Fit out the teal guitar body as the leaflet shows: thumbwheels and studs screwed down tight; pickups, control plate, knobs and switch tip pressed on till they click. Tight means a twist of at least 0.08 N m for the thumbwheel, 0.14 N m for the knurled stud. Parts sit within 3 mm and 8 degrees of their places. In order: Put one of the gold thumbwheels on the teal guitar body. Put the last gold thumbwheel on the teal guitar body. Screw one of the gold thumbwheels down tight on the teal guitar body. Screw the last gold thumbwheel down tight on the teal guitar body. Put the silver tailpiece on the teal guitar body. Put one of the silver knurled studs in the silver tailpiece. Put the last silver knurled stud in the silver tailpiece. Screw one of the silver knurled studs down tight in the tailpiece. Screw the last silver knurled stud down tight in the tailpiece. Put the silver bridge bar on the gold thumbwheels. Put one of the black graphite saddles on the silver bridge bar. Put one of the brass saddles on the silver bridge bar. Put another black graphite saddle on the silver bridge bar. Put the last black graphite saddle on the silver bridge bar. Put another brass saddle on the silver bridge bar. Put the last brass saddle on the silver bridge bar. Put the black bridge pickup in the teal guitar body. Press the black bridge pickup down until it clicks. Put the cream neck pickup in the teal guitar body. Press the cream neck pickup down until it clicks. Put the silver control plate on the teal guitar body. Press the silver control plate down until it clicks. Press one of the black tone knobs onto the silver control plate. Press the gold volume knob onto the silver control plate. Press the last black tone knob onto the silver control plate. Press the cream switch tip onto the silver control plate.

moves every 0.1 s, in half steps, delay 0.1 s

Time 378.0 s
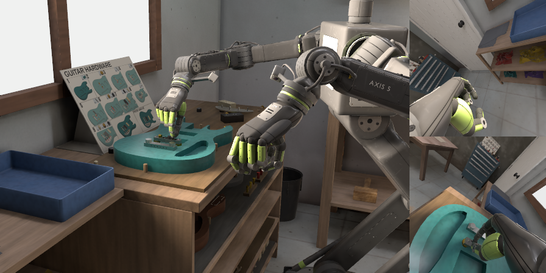C517 R476601589499600494456494410000t515537624i516557625m506545562r490543556l478541551e532551674 L521575446499600500593501538011t517472606i517435608m507456574r490460566l479461559e617549458

R502502500
R502502500
R502504502
R502504502
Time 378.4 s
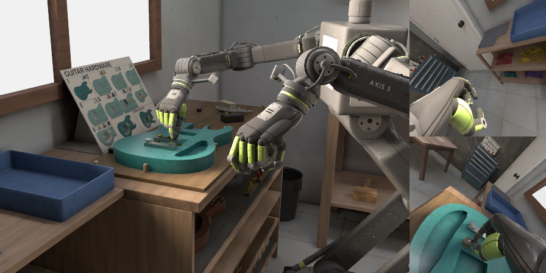C517 R476602589498600494456494410000t515537624i516557625m506545562r490543556l478541551e532552673 L521575446499600500593501538011t517472606i517435608m507456574r490460566l479461559e617549458

R502504502
hold
hold
hold
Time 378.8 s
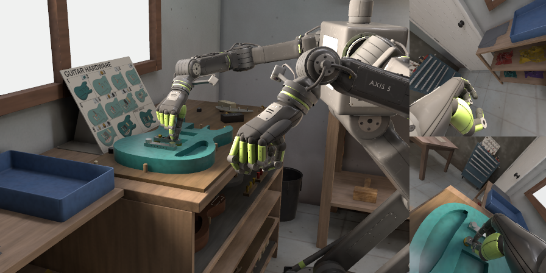C517 R476603589498600494456494410000t515537624i516557625m506545562r490543556l478541551e532552673 L521575446499600500593501538011t517472606i517435608m507456574r490460566l479461559e617549458

Rt501509497i502491497
R502496502t500503499i500497499
Rt500499500i500501500
Rt500497500i499503500
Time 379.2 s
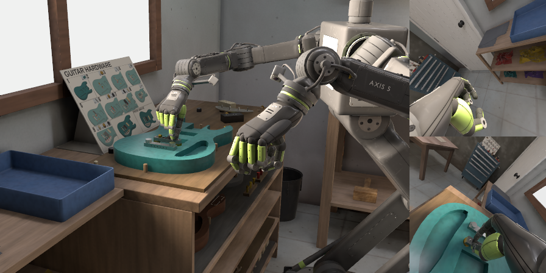C517 R476603589498600494456494410001t515536624i516558625m506545562r490543556l478541551e532552673 L521575446499600500593501538011t517472606i517435608m507456574r490460566l479461559e617549458

Rt500496500i499504500
hold
Rt500497500i500502500m500500502r500499502l500499502
Rt500498500i500501500m500497504r500496503l501497503
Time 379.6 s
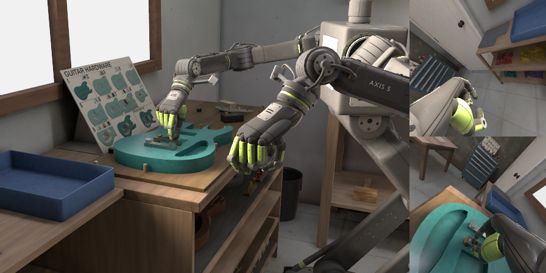C517 R476603589498600494456494410007t515532624i515562625m506545563r490543556l478541551e532552673 L521575446499600500593501538011t517472606i517435608m507456574r490460566l479461559e617549458

R502496502i500501500m500500506r500499505l500498505
R502488502t500499500m500498506r500499503l500499503
R502478500m500500507r500501505l500500502
R502470500r500499505l501500502
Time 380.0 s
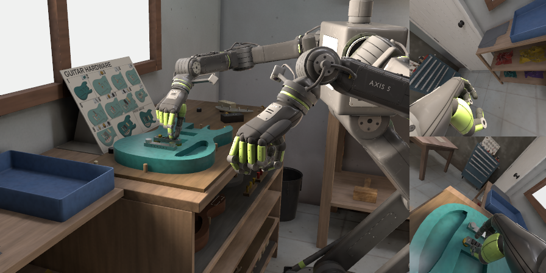C517 R476601589498600494456494410007t515531624i515563625m507543570r490541561l478539556e532551674 L521575446499600500593501538011t517472606i517435608m507456574r490460566l479461559e617549458

R502466502m500501504
R502472502r500500502
R502484502r500500501l500500502
R502492502r500500501
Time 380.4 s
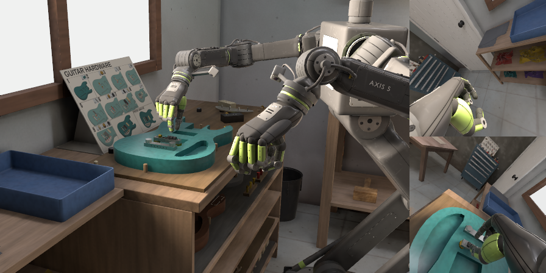C517 R476596589498600494456494410008t515531624i515563625m507544574r490540565l479539558e532549674 L521575446499600500593501538011t517472606i517435608m507456574r490460566l479461559e617549458

hold
Rl500500501
hold
B500501499
B501504491
B503512477
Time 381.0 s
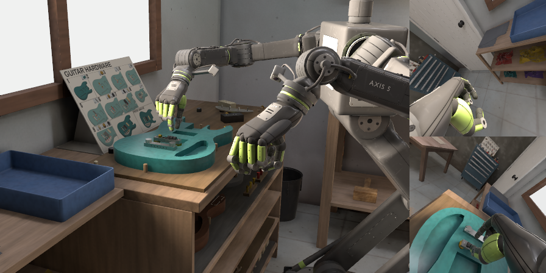C517 R476595589498600494456494411008t515531624i515563625m507544574r490540566l478539559e532549674 L521575446499600500593501538011t517472606i517435608m507456574r490460566l479461559e616549457

B505520461
B507527448
B509532438
B510536432
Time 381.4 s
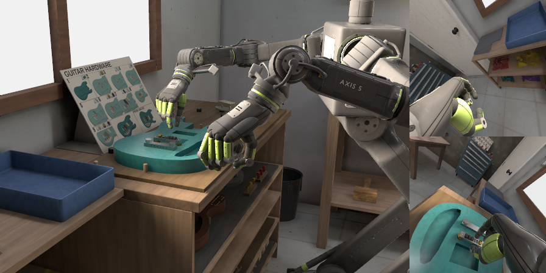C517 R474595598497600494445494417008t515531624i515563625m507544574r490540566l478539559e542549674 L501575450499600501597501526011t517472606i517435608m507456574r490460566l479461559e593549447

B510536431
B510533435
B508529442
B506523454
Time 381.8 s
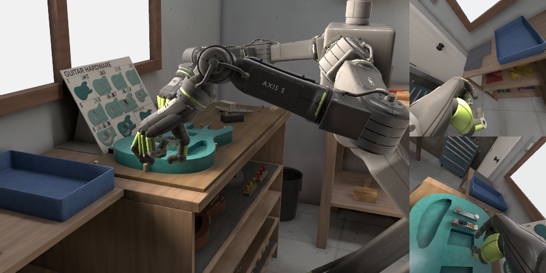C517 R473595610496600495429494430008t515531624i515563625m507544574r490540566l478539559e556549672 L470576460500600501600500506011t517472606i517435608m507456574r490460566l479461559e561549440

B504516469
B502507486
hold
hold
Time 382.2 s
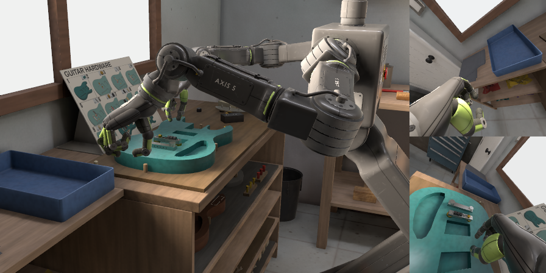C517 R474595616496600495424494435008t515531624i515563625m507544574r490540566l478539559e560549672 L459575466500600501600500498011t517472606i517435608m507456574r490460566l479461559e552549439

hold
hold
hold
hold
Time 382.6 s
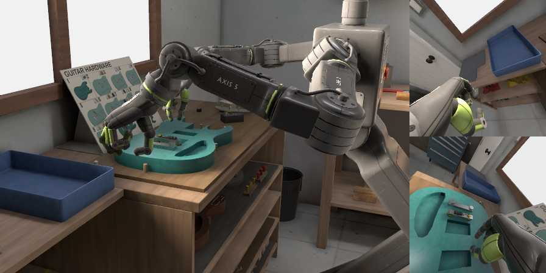C517 R474595616496600495424494435008t515531624i515563625m507544574r490540566l478539559e559549671 L459575466499600501600501498011t517472606i517435608m507456574r490460566l479461559e552549439

hold
hold
R510490519500506500500t500501500i500498500
R519482541500514500500t501506499i501494499m500500499r500500499l501500499
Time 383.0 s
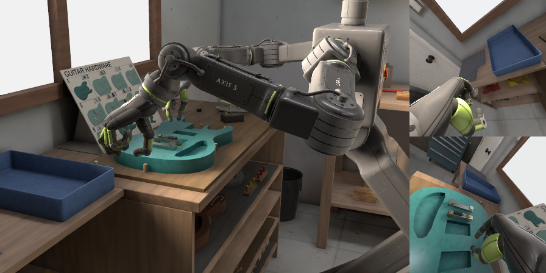C517 R475595616496600495424494436008t515531624i515563625m507544574r490540566l478539559e560548672 L459575466499600501600501498011t517472606i517435608m507456574r490460566l479461559e552549439

R533482571500524498500t500502500i500498500m500500501r499500500l501500500
R546488597498532498500t500499500i500501500r500500501
R553492616498538498500r500500501
R555496620499540496500e584486551
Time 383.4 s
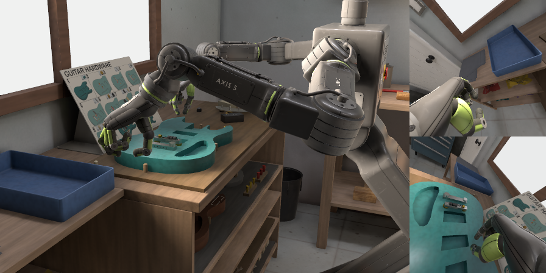C517 R482592633496600496413494452005t515533624i516561625m507544574r490540566l479539559e574547683 L459575466499600501600501498011t517472606i517435608m507456574r490460566l479461559e552549439

R555498622501540496500e581484543 L502498500
R555498622501540496500e584484537
R555500620501540496500
R555498622500540498500
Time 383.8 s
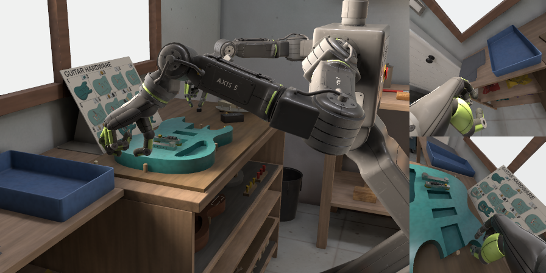C517 R494592659498600496402497480007t515531624i516562625m507544575r490540566l479539559e592544691 L459575466499600501600501498011t517472606i517435608m507456574r490460566l479461559e552549439

R557500622500542498500
R555498622501542496500
R555498622503540496500
R554500624502540498500e556488505
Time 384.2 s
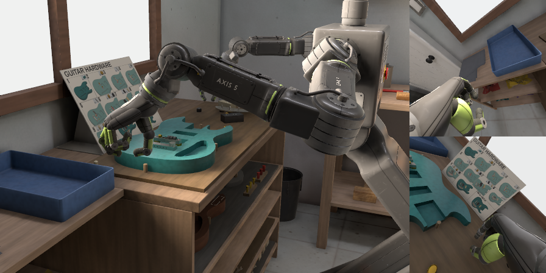C517 R505592685499600497401499511007t515531624i516562625m507544575r490540566l479539559e607542694 L460575466499600501600501498011t517472606i517435608m507456574r490460566l479461559e552549439

R555502622500542498500e546484504
R553504620502540498500
R550522611502536498500
R544536597502532498500
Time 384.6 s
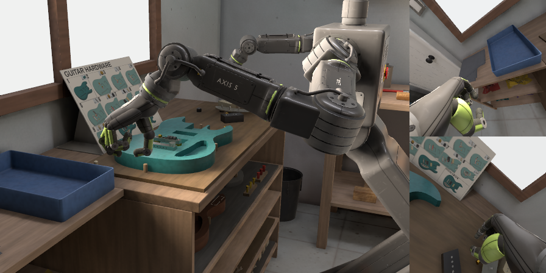C517 R517593712500600499408500540007t515531624i516562625m507544575r490540566l479539559e616541694 L460575466499600501600501498011t517472606i517435608m507456574r490460566l479461559e552549439

R530546566500524498500
R515546536502512498500
R506536513502504500500
R504522503
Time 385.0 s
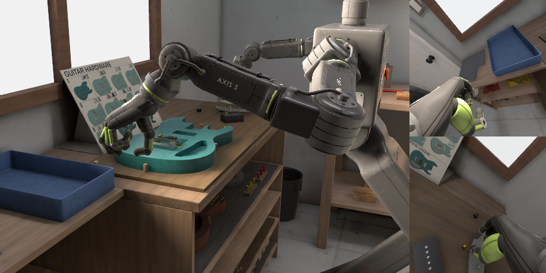C517 R523603724501600499415501553007t515531624i516562625m507544575r490540566l479539559e616543694 L460575466499600501600501498011t517472606i517435608m507456574r490460566l479461559e552549439

R502510500
hold
hold
hold
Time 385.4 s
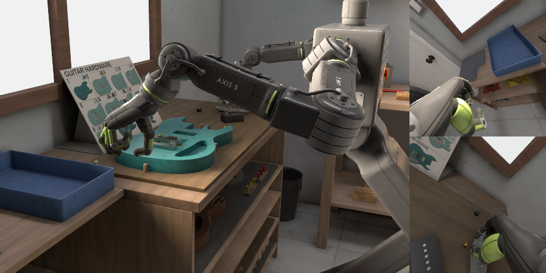C517 R523605724500600500415500553007t515531624i516562625m507544575r490540566l479539559e616543694 L460575466499600501600501498011t517472606i517435608m507456574r490460566l479461559e552549439

hold
R500524498500524500500
R501550496500542500500
R501552496500532500500
R500538500
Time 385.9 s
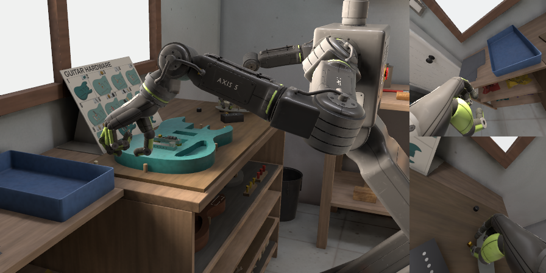C517 R523613724500600499427501569007t515531624i516562625m507544575r490540566l479539559e614546694 L460575466499600501600501498011t517472606i517435608m507456574r490460566l479461559e552549439

R502522500
R502510500
R502502500
hold
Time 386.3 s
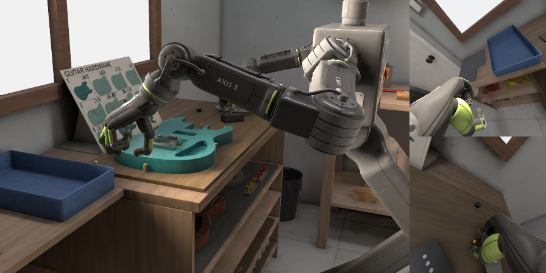C517 R523617724500600500428501569007t515531624i516562625m507544575r490540566l479539559e613547694 L460575466499600501600501498011t517472606i517435608m507456574r490460566l479461559e552549439

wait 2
R502500500t500504500i500496500
hold
R502500500t500504500i500496500
Rt500504500i500496500
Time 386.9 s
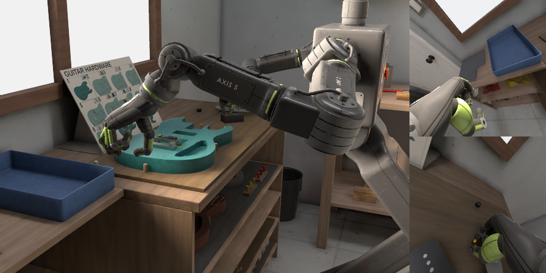C517 R523617724500600500428501569002t515534624i516559625m507544575r490540566l479539559e613547694 L460575466499600501600501498011t517472606i517435608m507456574r490460566l479461559e552549439

Ri501496500
Rt500504500i501495500
Rt501503499i501496499m500500499r500500499
Rt501508497i501492496m500500497r500500497l500501498
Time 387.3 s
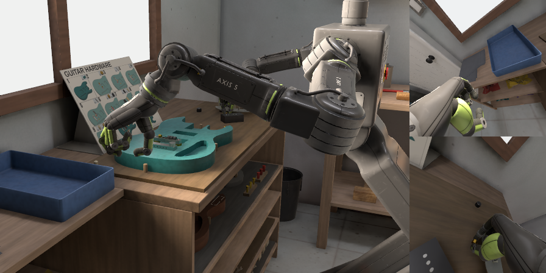C517 R523617724500600500428501569000t515536625i516557626m507544575r490540566l479539559e613547694 L460575466499600501600501498011t517472606i517435608m507456574r490460566l479461559e552549439

Rt502512496i502488495l501500497
R500494500m500500497r500500497
R500486500t502512496m500500497r500500497l501500497
R502476500m500500497r500500497
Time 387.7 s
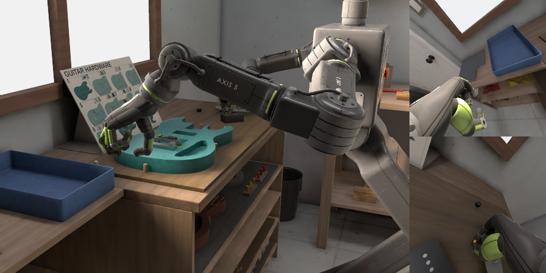C517 R523617724500600500428501569000t515537624i517555625m507544571r490540563l479539557e613547694 L460575466499600501600501498011t517472606i517435608m507456574r490460566l479461559e552549439

R502466500m500500497r500500497l500500498
R500450500m500500497r500500497l500500498
R500436498
R497428490m500500497r500501497l500501498e506476503
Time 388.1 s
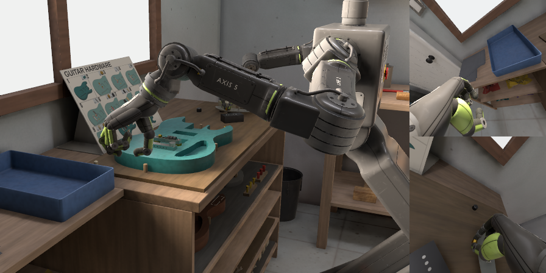C517 R523608724500600500428500569000t515537624i517556625m507544567r490540560l479539554e615544694 L460575466499600501600501498011t517472606i517435608m507456574r490460566l479461559e552549439

R491428475500498500500e502476502
R477438447500496500500m500500497e488480502
R468456419500494500500e476490501
R459476400500492500500m500501498r499501499l500501499
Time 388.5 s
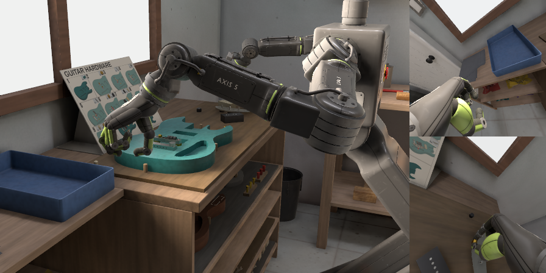C517 R519594715500600500427500568000t515538624i517556625m507544564r490541557l479540552e613540695 L460575466499600501600501498011t517472606i517435608m507456574r490460566l479461559e552550439

R457498396500490500500
R460524404498492498500
R468542421498494498500r500501499l500501499
R480548449500496500500
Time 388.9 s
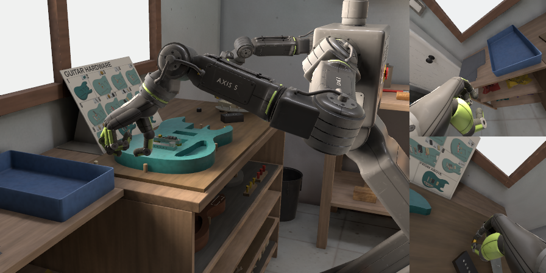C517 R510596694501600500423501564000t515538624i517556625m507545563r490542557l478541551e604543694 L459575466499600501600501498011t517472606i517435608m507456574r490460566l479461559e552549439

R491546475
R497532492500498502500
R502520498
R504510501
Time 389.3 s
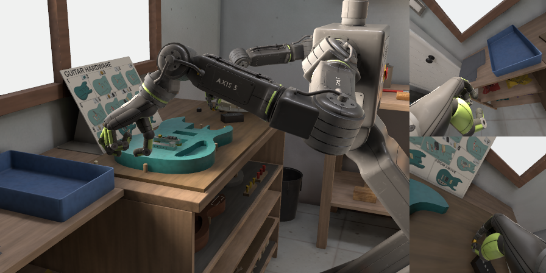C517 R508604689500600500422500562000t515538624i517556625m507545563r490542556l478542551e602547693 L459575466499600501600501498011t517472606i517435608m507456574r490460566l479461559e552549439

R502502500
hold
hold
R502526500t503511496r500501500
R502554500
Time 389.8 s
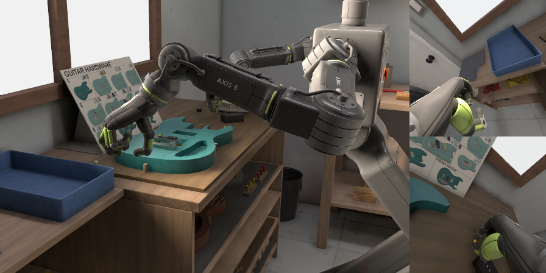C517 R508606689500600500422500562000t515538624i517556625m507545563r490542556l478542551e602548693 L459575466499600501600501498011t517472606i517435608m507456574r490460566l479461559e552549439

R502556500
R502538502e494508497
R502522502
R502510502
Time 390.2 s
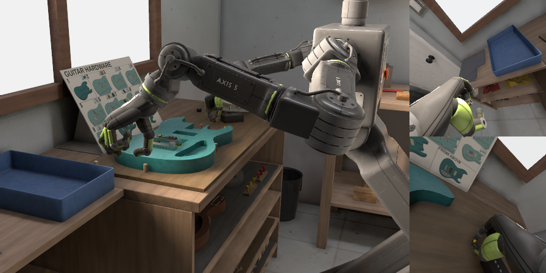C517 R508617689500600500421501562000t515538624i517556625m507545563r490543556l478542551e601550692 L459575466499600501600501498011t517472606i517435608m507456574r490460566l479461559e552549439

hold
hold
R502498500t503508498i501491497
Rt501503499i500497499
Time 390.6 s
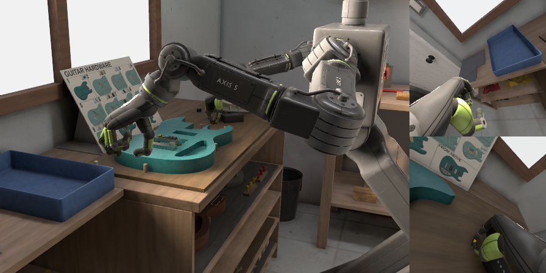C517 R508617689500600500421500562000t515537624i517556625m507545563r490543556l478542551e601551692 L459575466499600501600501498011t517472606i517435608m507456574r490460566l479461559e552549439

Rt500499500i500501500
Rt500497500i500503500
Rt500495500i500505500
Rt500492500i499509500m500498503r500498503l500498504
